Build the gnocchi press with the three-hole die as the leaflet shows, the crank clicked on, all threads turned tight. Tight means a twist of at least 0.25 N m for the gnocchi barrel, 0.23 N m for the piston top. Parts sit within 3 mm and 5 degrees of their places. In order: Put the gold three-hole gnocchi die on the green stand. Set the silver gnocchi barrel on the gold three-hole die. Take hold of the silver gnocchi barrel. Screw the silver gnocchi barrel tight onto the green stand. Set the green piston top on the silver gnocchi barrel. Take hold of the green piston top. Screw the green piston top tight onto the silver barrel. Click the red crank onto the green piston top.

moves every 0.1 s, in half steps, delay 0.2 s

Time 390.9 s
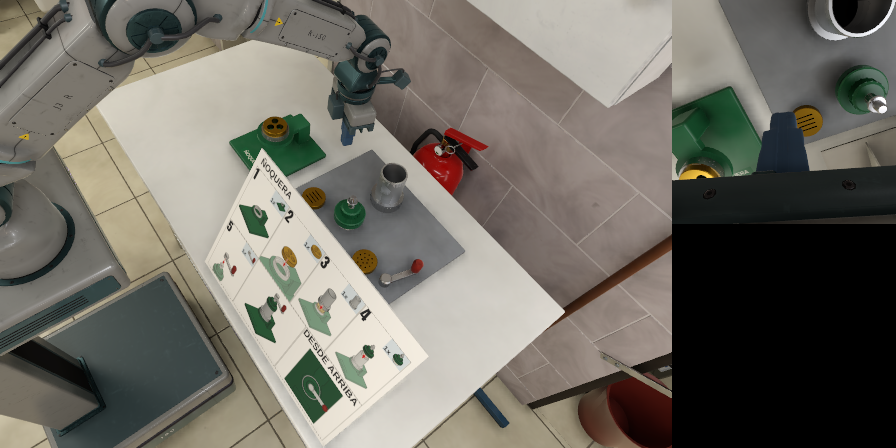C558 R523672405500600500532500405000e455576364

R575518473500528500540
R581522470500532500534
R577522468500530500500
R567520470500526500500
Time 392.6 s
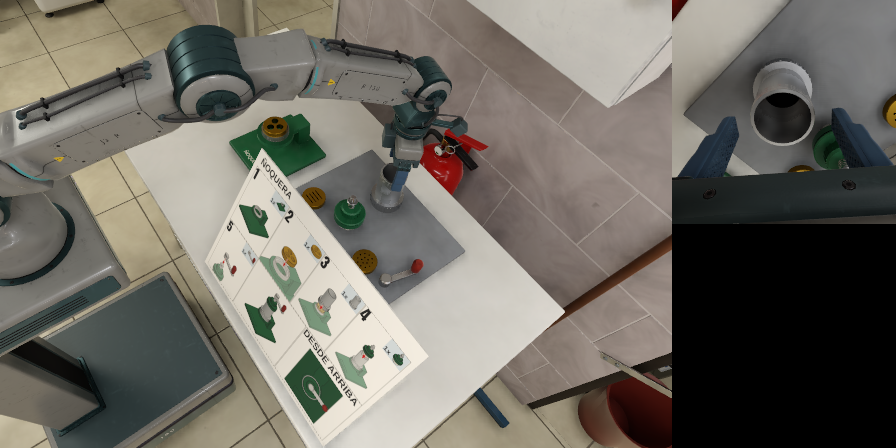C558 R550682394500600500497500400080e470602364

R498530499
R500520500
hold
hold
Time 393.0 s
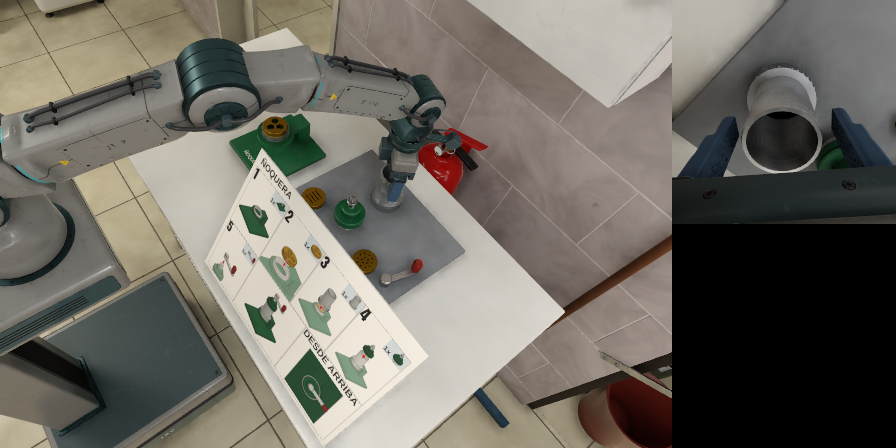C558 R550691394499600499497499400080e472606365

hold
R498500499500500500460
R500500500500500500460
R500500500500500500460
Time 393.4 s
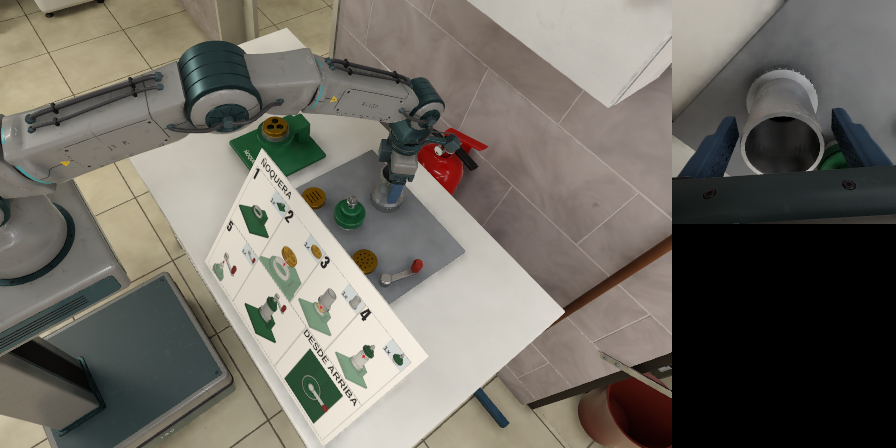C558 R550692394500600500497500400080e472607365

R500500500502500501490
R500500500500500500490
R500500500500500500490
hold
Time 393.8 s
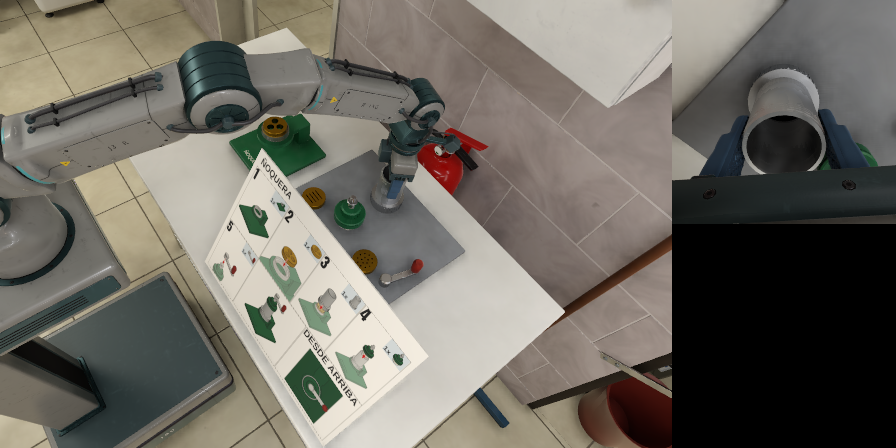C558 R550692394499600500497500400057e472607365

hold
hold
hold
hold
hold
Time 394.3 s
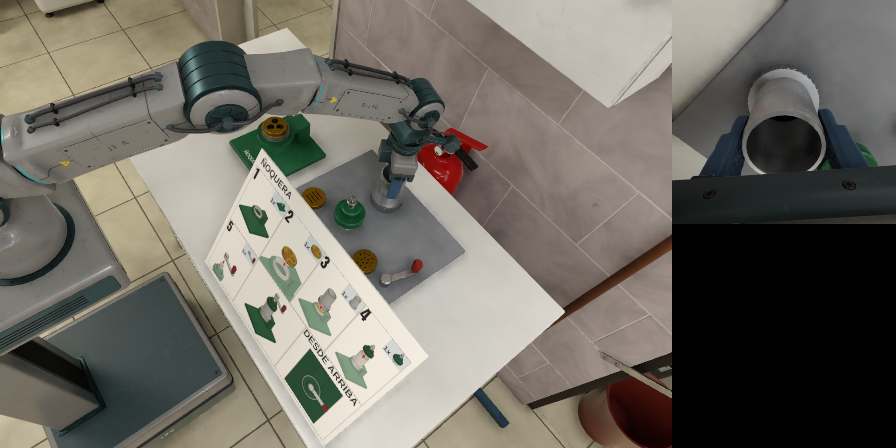C558 R550692394500600500497500400057e472607365

R499500502
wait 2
R499486502500498500500
R494470504500494500500
R474450512501482498500
R450440521500470500500
R431438529500464500500
